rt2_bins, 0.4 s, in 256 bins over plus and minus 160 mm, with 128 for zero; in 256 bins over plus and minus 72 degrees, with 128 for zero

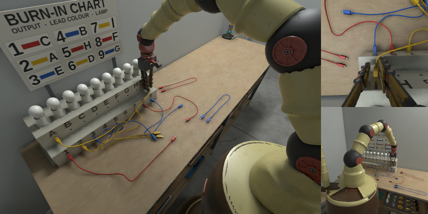R 641 -372 124, -1 1 -100, 29 96 0, 24. Base. Camera 279 290 688, 28 -66 -70, -91 -41 2

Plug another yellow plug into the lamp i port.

0 130 127 127 128 129 126 255 128 128 128
